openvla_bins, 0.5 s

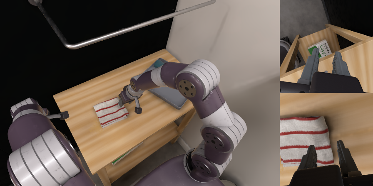R -76 48 861, -34 39 85, 83 -30 47, 41. L -382 145 683, -25 41 88, -8 -91 40, 29. Base. Camera 785, 8 -59 -80

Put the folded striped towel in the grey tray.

119 132 135 129 125 125 112 128 128 128 128 128 128 79 128 128 128
